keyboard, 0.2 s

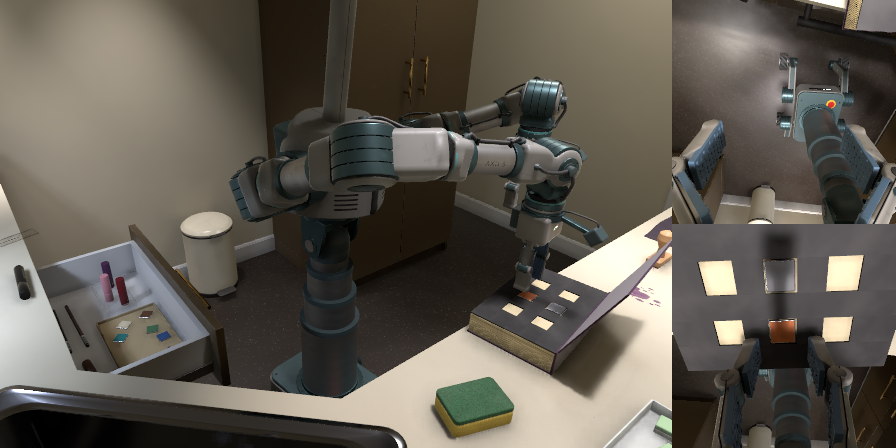R 348 500 762, 1 100 0, -70 1 -71, 42. L 396 450 982, -1 100 0, -70 0 -72, 96. Base. Camera 743, 0 46 89, 100 0 0

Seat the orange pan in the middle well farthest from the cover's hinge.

R> a20 r30 w13 z40
